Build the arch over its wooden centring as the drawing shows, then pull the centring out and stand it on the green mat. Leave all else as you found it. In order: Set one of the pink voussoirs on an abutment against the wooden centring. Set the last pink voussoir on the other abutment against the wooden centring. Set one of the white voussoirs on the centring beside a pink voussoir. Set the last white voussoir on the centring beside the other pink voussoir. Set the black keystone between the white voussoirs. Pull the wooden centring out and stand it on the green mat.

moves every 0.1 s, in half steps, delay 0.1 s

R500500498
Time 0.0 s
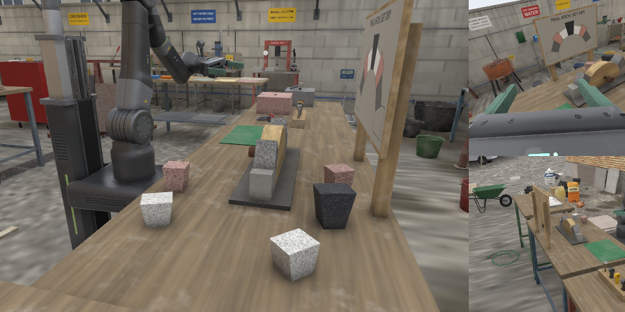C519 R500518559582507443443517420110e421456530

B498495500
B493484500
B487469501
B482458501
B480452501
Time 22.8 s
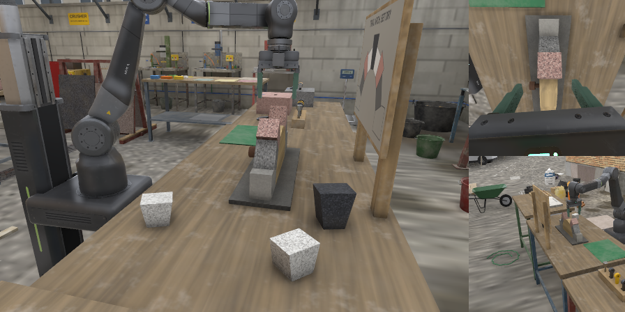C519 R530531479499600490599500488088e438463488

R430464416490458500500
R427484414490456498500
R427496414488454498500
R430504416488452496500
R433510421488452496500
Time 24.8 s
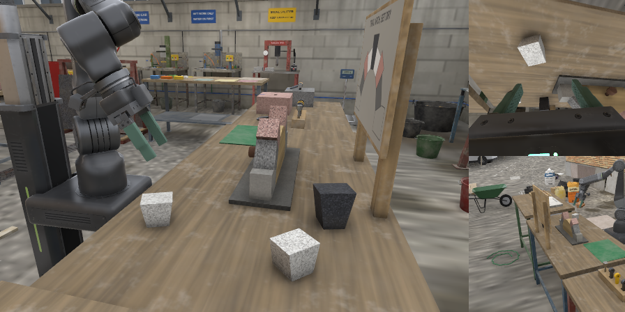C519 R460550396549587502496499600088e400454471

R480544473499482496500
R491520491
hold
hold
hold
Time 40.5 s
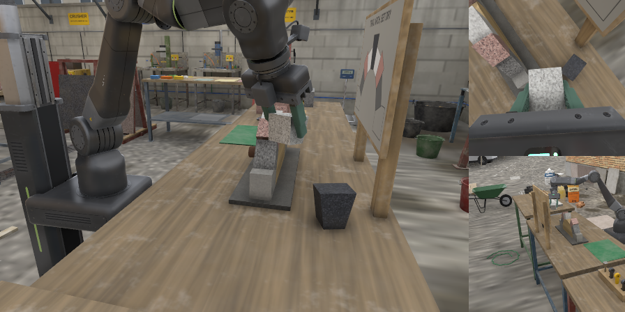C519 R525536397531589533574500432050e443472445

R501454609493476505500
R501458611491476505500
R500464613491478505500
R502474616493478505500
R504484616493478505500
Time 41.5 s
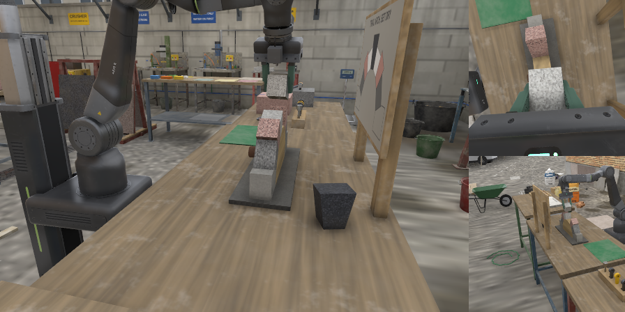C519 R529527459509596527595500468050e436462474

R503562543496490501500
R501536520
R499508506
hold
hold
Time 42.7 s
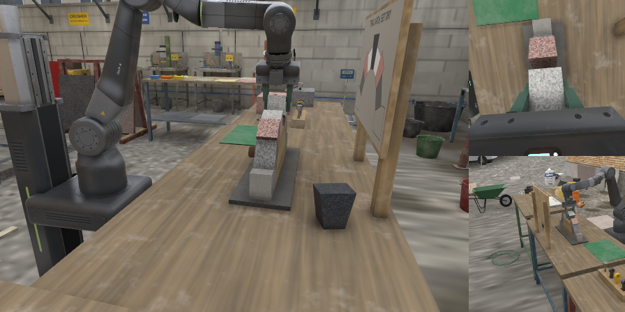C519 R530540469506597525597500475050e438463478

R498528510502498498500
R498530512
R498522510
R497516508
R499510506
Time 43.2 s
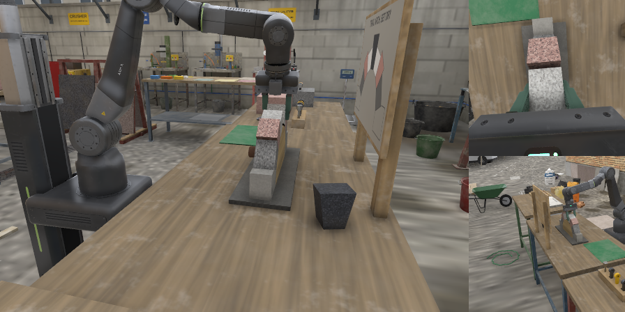C519 R530547472506596526597500476050e439463478

R498504502
hold
hold
R498496500
hold
hold
hold
R498498502500500500538
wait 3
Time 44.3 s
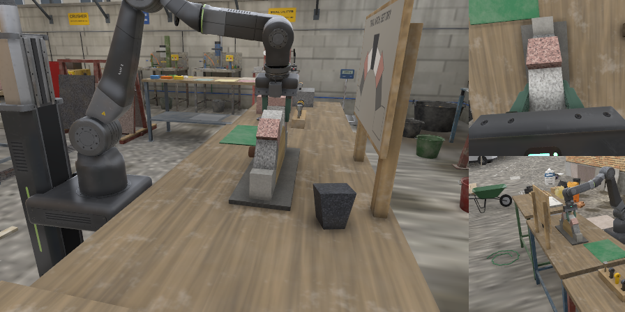C519 R530548472506597525597500476050e440463478

hold
hold
R498498498
R499480496
R497458493
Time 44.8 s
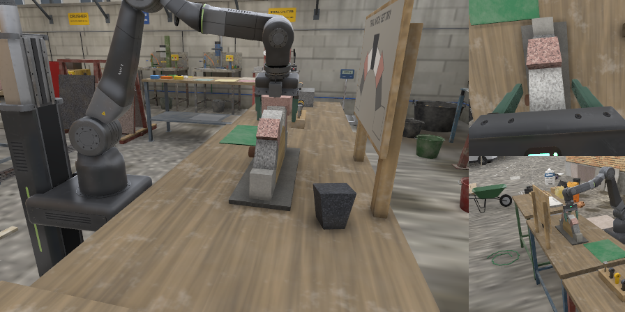C519 R530548472506596526597500476088e440464478

R496438487500504498500
R495428479502510498500
R495428453506520499500
R498440421509530497500
R500458399509538495500
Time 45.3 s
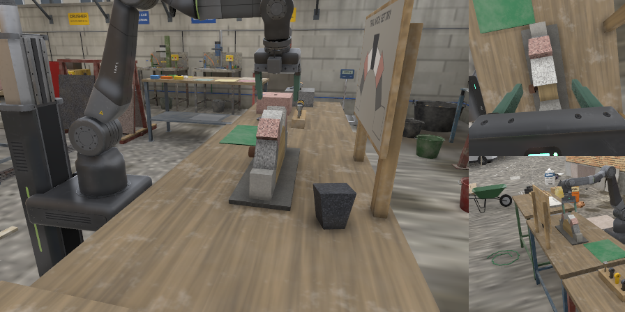C519 R529531463510596528594500465088e435462476

R499474391511542496500
R501488389511544494500
R505500389509546491500
R507508392507548491500
R509514394507548491500
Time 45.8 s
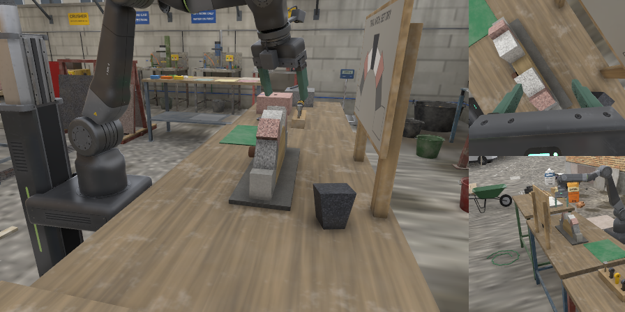C519 R530527433528592529571500430088e434462466

R511522394508546489500
R512530395506546489500
R516542399504548488500
R519552402504546488500
R524564413502542488500
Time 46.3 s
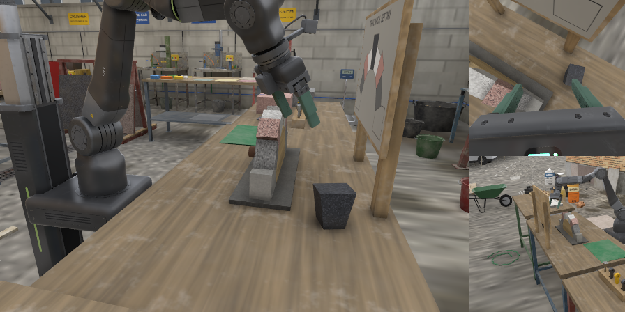C519 R534536404548586518534501406088e437466455

R530576426502538490500
R532576452499532492500
R528568476499524494500
R517540495499512496500
R506514501
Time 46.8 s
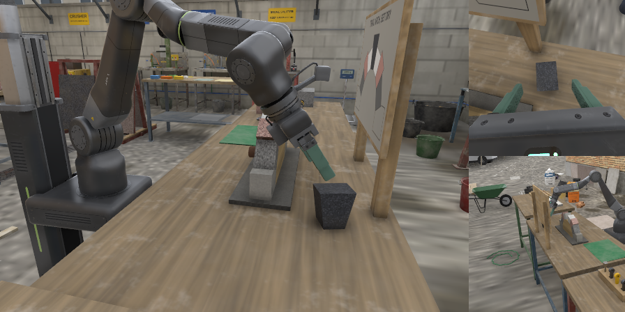C519 R542555389557582503505501400088e444472447

R499500504
hold
hold
hold
R499496504
hold
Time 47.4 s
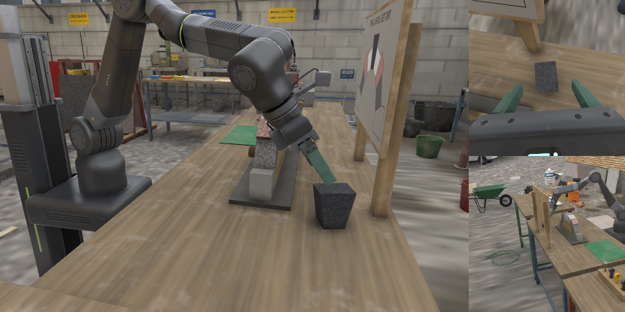C519 R542556389557582503504500400088e445473447

hold
hold
R510524504
R519550505
R526564504
R526562504
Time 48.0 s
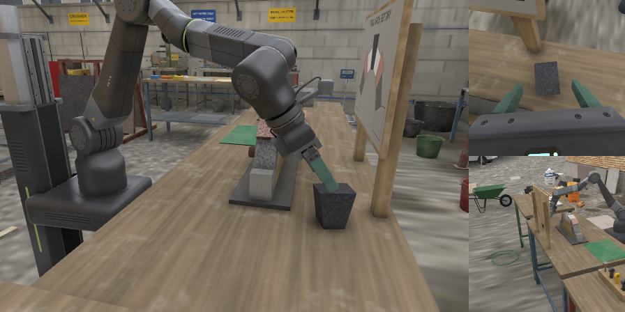C519 R544561389557582503505500400088e448475446

R524558504
R520546503
R510524504
R500506502
R498498502
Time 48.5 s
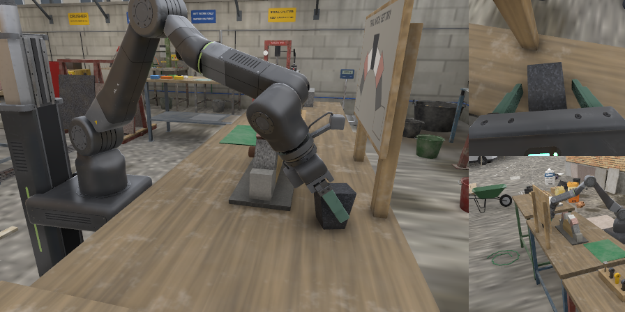C519 R550575390557582503505500400088e456481443

hold
R500498502500500500460
R498498502500500500460
R498498502500500500460
hold
R498498502500500500460
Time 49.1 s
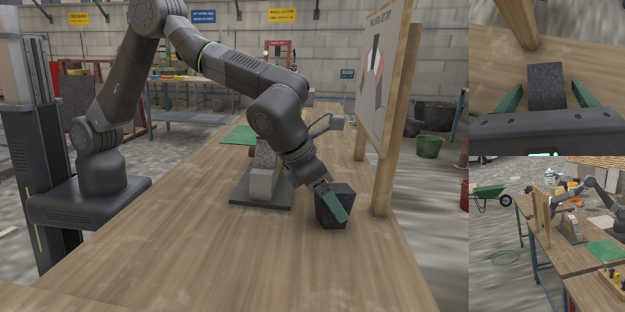C519 R550575390557582503505500400080e456481443

R498498502500500500460
R498498502500500500490
R498498502500500500490
R498494502500500500490
R497470504500498500500
R497440506500494500500
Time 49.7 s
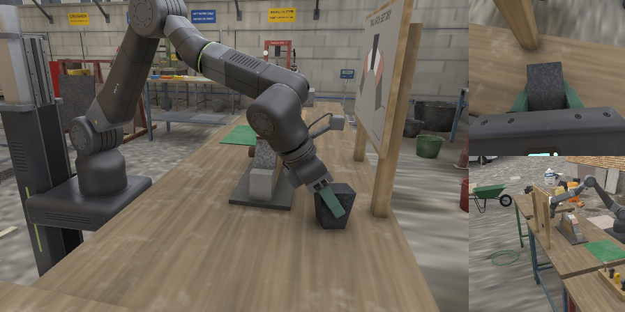C519 R550575389557582503505500400050e456481443

R496410515498484498500
R489394531498474498500
R484390550500464500500
R480394566500458500500
R476406577500454498500
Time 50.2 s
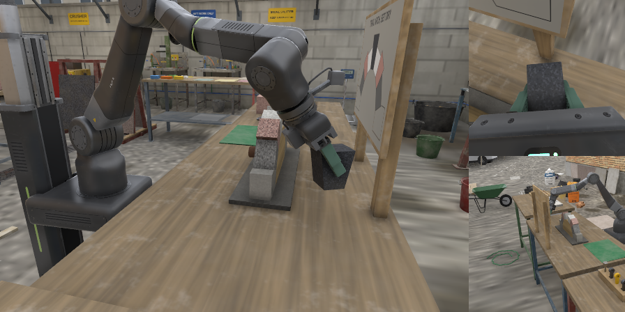C519 R548553396555582514524500403050e449475447

R472412587500452498500
R469422592500450500500
R469428596500450500500
R466436598500450500500
R463442604502448500500
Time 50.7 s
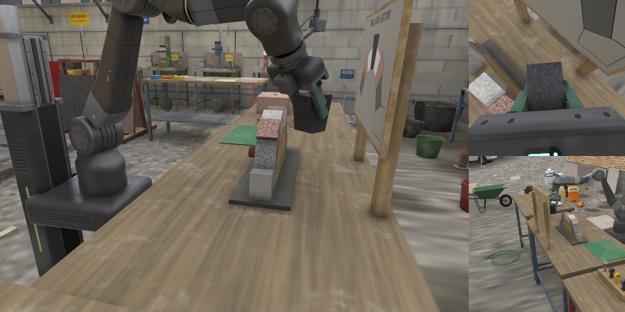C519 R541531419544582536564500423050e442468455

R463452608502450500500
R462460611500452498500
R460476615500456498500
R461496609502460500500
R469524582502468500500
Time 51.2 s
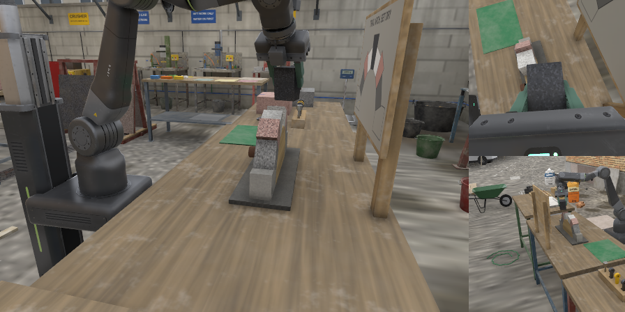C519 R531520448524582552591500458050e436463464

R480544550500476500500
R490532523
R495508507502496500500
hold
hold
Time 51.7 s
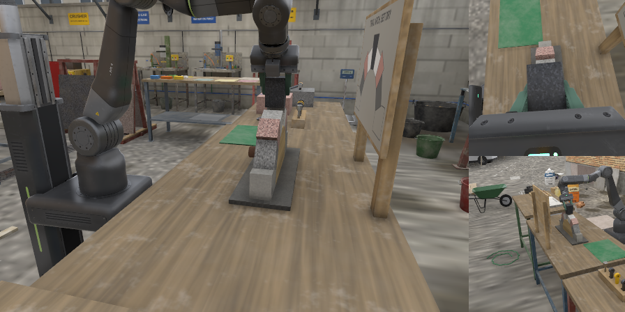C519 R527527461514582556597500476050e435462468

hold
hold
R498496500
R498498498
hold
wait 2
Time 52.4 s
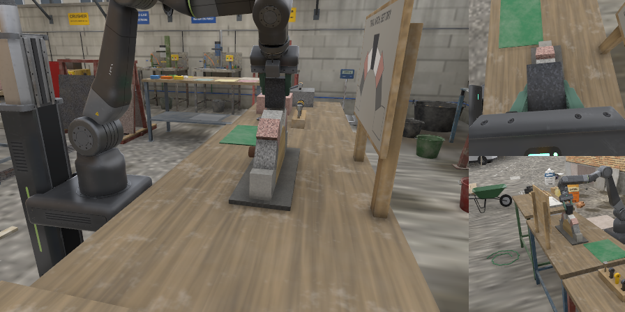C519 R527528460514582556597500476050e436463468

R496512501
R496530501
R498540500
R496538499
R496532499
R496526499
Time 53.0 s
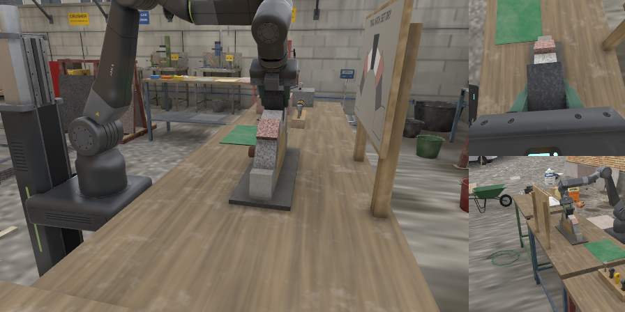C519 R527536460514582556597500476050e437463467

R498518500
R498512500
hold
R498502502
hold
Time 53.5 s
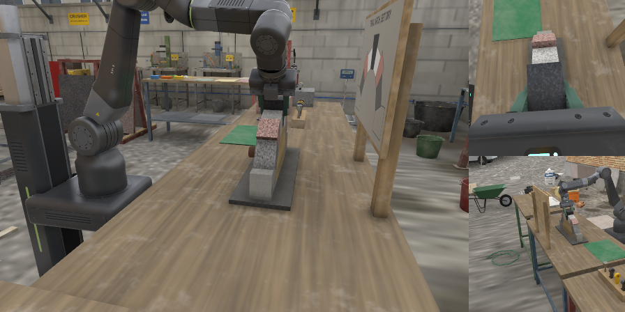C519 R527541460514582556597500476050e438464467

hold
R498496500
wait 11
R498498500500500500540
R498498500500500500540
R498498500500500500540
R498498500500500500540
R498498500500500500540
R498500502500500500539
hold
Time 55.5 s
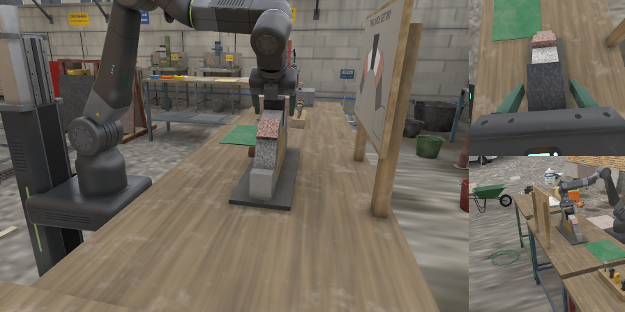C519 R527541460514582556597500476090e438464467

hold
hold
hold
R498496500
R495478491
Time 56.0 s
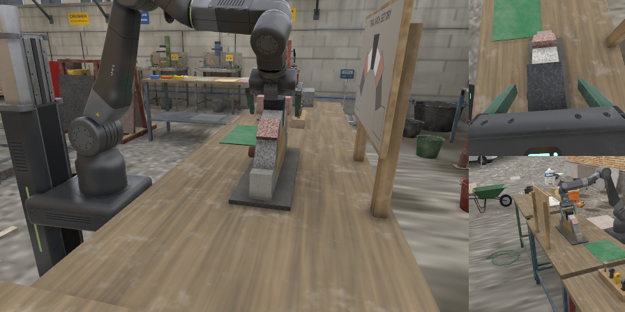C519 R527541460514582556597500476110e438464467

R493456483
R491438478498500500500
R487430480494500499500
R462430498488500498500
R434434522480500497500
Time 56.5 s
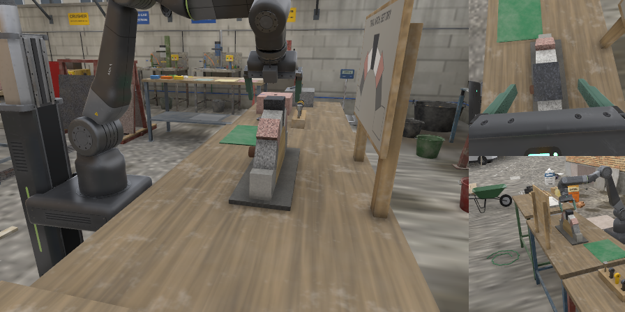C519 R525529456514583554597500475110e435462467

R414466545472500498500
R408510556468502497500
R418550556468502497500
R431576550466502497500
R453596539466504499500
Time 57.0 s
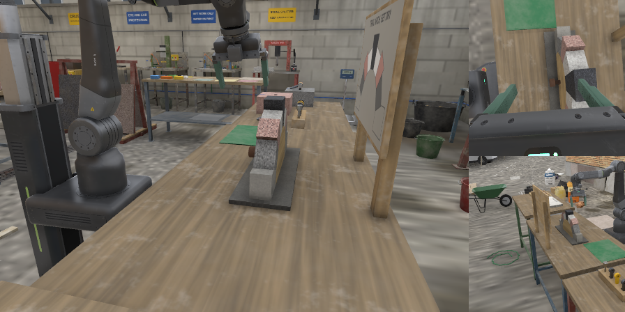C519 R504526467517593532597491476110e407454479

R473608528468504499500
R496616515470504497500
R512614504472504496500
R521596497478504497500
R521574495486504498500
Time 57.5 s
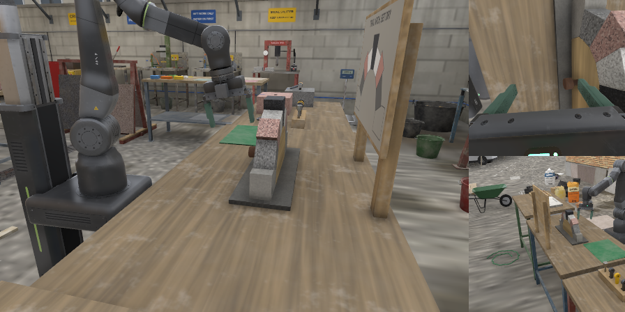C519 R499555474520598502595481476110e406454482

R513542496492502499500
R505512497498500500500
hold
hold
R505506497503500509500
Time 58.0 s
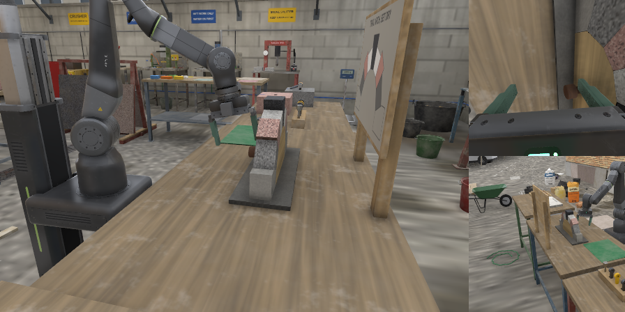C519 R502566473520598495595479476110e415455484

R509516493504500515500
R510520489503500517500
R504516490503500517500
R500512490503500517500
R496508489505500517500
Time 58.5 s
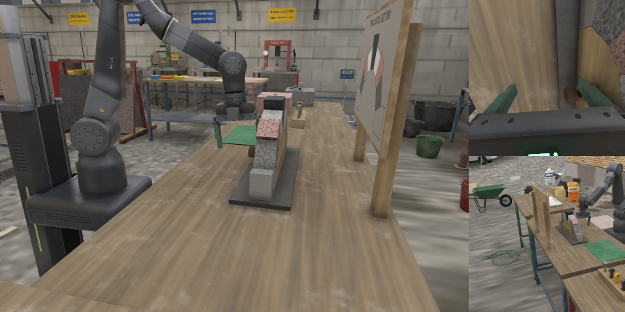C519 R503569471508600498597491476110e424457483

R495502491504500515500
R493498495502500512500
R494496497
hold
hold
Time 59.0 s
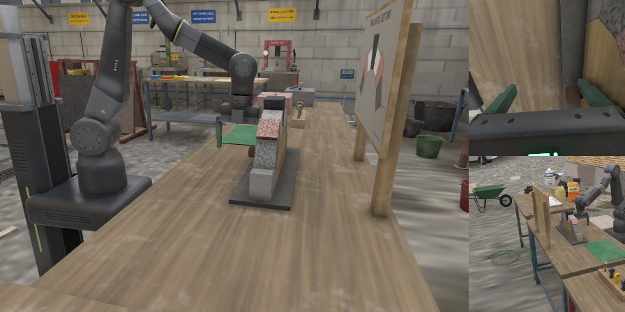C519 R503570469496600501597504476110e430459482

R496500499500500500460
R496500499500500500460
R496498499500500500460
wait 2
R488498502502502502460
R487498504502502502460
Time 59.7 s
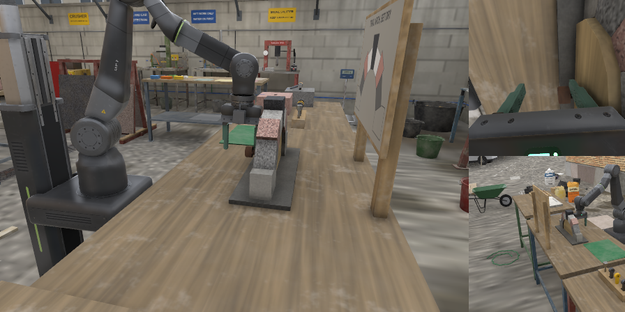C519 R504570468497600501597503476072e430459482

R490498502500500502475
hold
hold
hold
R500500498500500498500
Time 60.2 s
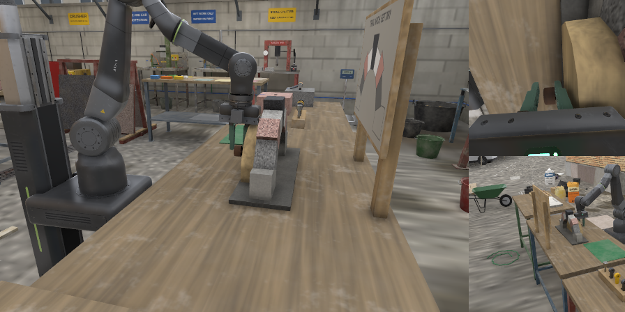C519 R502570469496600501597504476027e429459482

R503500494499500496500
hold
hold
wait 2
R498498500500500498473
hold
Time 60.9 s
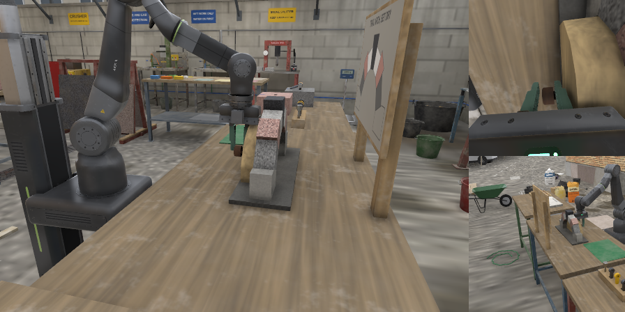C519 R503570468498600501597502476026e429459482

hold
hold
hold
hold
R492498501
R481498503
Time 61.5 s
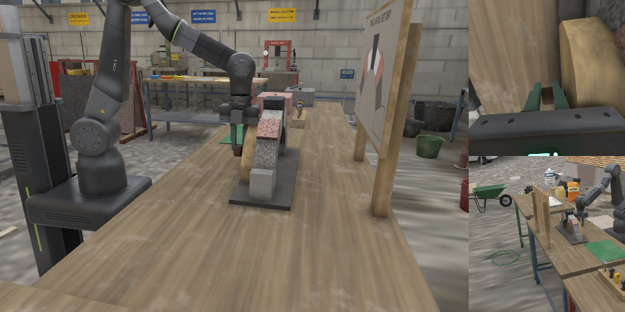C519 R503570468499600501597501476020e429459482

R469498507
R460496510500502502500
R454494519
R452492535
R462492559
